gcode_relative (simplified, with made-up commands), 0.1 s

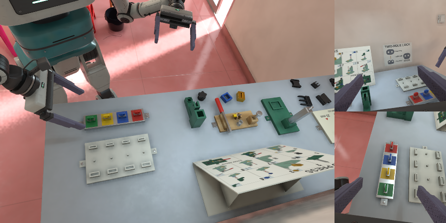R 400 -83 916, 24 51 -83, 90 -43 0, 128. L 398 318 1026, 76 -65 -7, -64 -76 7, 128. Base. Camera 799 -139 1538, -31 41 -86, 61 77 15

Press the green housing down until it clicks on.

T1 G91 G1 X-0.2 Y-2.1 Z2.3 A3.7 B-1.7 C-0.1 S128.0
